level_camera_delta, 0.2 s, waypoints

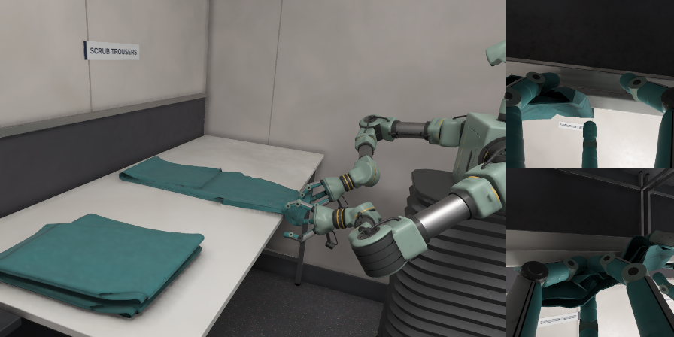R 218 495 1204, -87 50 -1, -24 -43 -87, 4, tips 0 -13 145, 8 1 145, -9 3 146. L 161 516 1075, -86 32 40, -16 57 -81, 76, tips 0 46 146, 40 -23 146, -40 -23 146. Base. Camera 1299, 3 31 95, 100 -8 0

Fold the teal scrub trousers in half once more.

R500500500500500500535t500528480i463482464m539480463 L503496505502501496458t500477496i475515493m526514493 B499500501
